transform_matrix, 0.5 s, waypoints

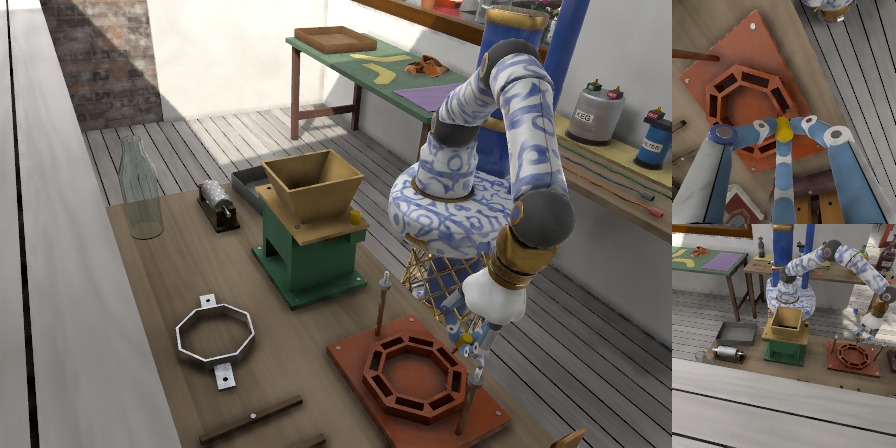R 529 301 101, 2 -18 -98, -15 97 -18, 12, tips 0 -16 145, 13 7 147, -9 5 146. Camera 1100 464 663, -66 -51 -55, -64 77 6
matrix: -0.988 -0.152 0.024 0.529 -0.154 0.971 -0.183 0.301 0.005 -0.184 -0.983 0.101; gripper: 0.012; thumb: 0.000 -0.016 0.145; index: 0.013 0.007 0.147; middle: -0.009 0.005 0.146

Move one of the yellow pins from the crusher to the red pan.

matrix: -0.988 -0.154 0.012 0.528 -0.154 0.969 -0.193 0.303 0.018 -0.192 -0.981 0.077; gripper: 0.000; thumb: 0.000 0.003 0.135; index: -0.010 -0.010 0.130; middle: 0.013 -0.007 0.130
